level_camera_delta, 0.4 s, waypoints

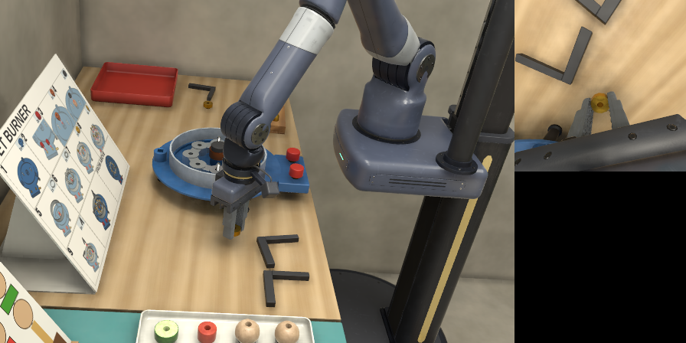R 29 662 891, 0 100 0, -55 0 -83, 25. Base. Camera 701, 6 51 86, 99 -11 0

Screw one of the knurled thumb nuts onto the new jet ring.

R498467504500497500475 B500500500
